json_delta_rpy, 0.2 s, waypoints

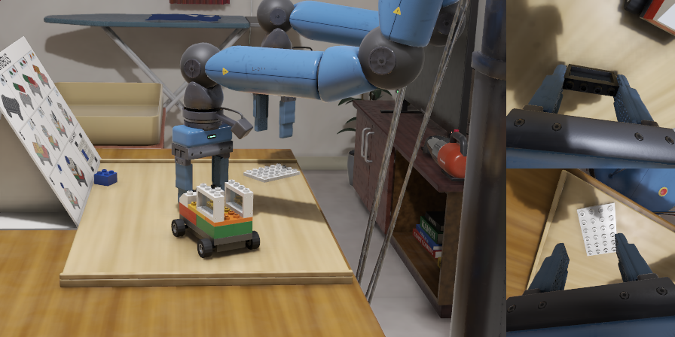R 273 -219 104, 0 0 -100, -60 80 0, 62. L 419 23 42, 0 0 -100, 81 59 0, 63. Base. Camera 450 1410 482, -8 -96 -27, -100 8 2

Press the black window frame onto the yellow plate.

{"right": {"position": {"x": 0.1, "y": 0.0, "z": 0.0}}, "left": {"position": {"x": -1.2, "y": 11.2, "z": 19.8}, "rotation": {"roll": -0.2, "pitch": -0.1, "yaw": 1.0}, "grip": 0.55}, "base": {"forward": -0.1, "left": 0.1, "turn_left": 0.0}}
